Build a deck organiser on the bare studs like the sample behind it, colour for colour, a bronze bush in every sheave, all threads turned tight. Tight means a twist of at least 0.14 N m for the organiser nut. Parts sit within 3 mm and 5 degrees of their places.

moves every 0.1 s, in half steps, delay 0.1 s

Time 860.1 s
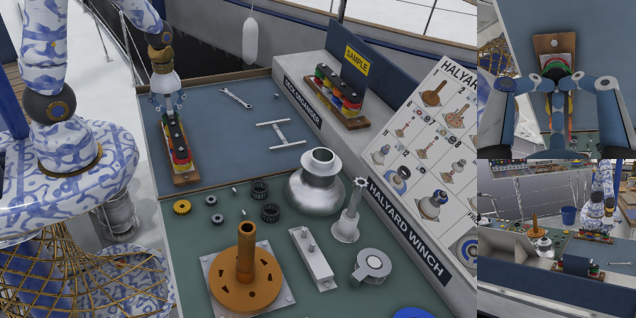C542 R446661486500600500595500470009t500488633i512505633m491508633e409535449

hold
Rt500518485i474488476m522484476
R501502502500508500500t500507495i490495493m509493493
R501502502500514500500t500499500i500500501m500500501
R501494502t500498500i501501500m499501500
R501480502t500498500i502501500m498501500
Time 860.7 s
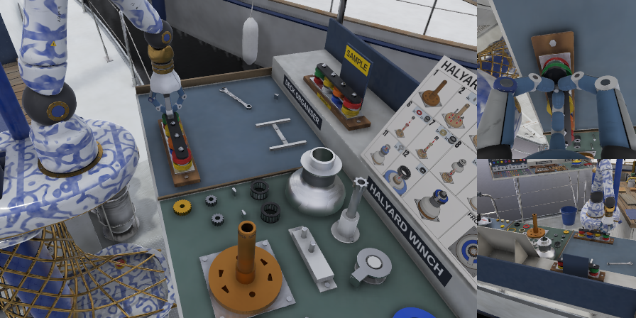C542 R446661486500600500593500464009t500487633i512504633m491508633e408535449

R500456500500502500500t500497500i503502500m498501499
R500436500t500494500i505503500m495503500
R500426500t500490500i508506500m490504500
R500426500t500486500i512509500m486506500
R500442500t500486501i512509501m486506501
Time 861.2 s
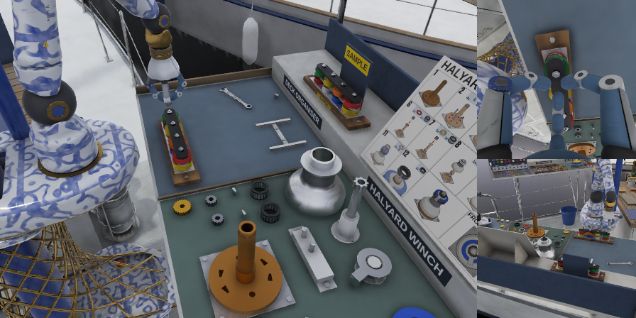C542 R446648487500600500593500463021t500481633i517507633m486511633e401533443

R500464500
R500482500
hold
hold
Rm499500500
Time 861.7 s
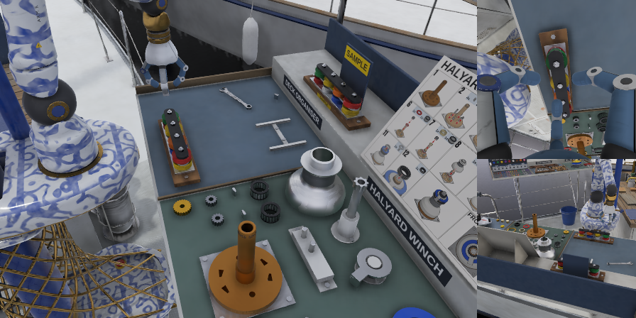C542 R446639486500600500593500463049t500467634i528516634m472517634e396532439

hold
hold
hold
hold
hold
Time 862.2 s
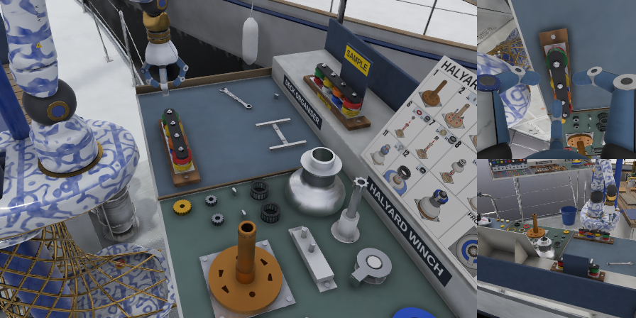C542 R446639486500600500593500463050t500467634i528516634m472517634e396532439

hold
hold
hold
hold
hold
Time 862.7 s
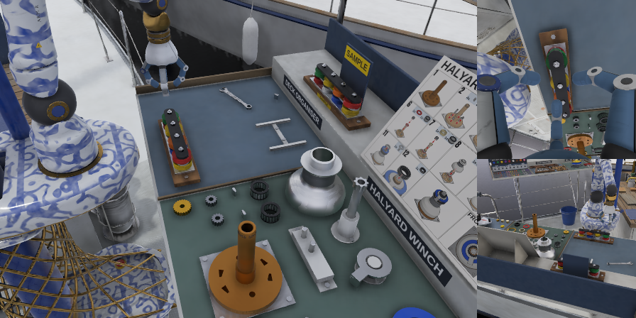C542 R446639486500600500593500463050t500467634i528516634m472517634e396532439

done
